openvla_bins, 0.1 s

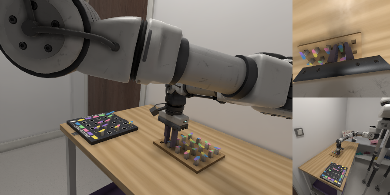R 90 171 711, -9 96 27, -63 -26 73, 22. Base. Camera 382, 9 -96 -27

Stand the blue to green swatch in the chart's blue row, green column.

128 128 128 128 128 128 50 128 128 128
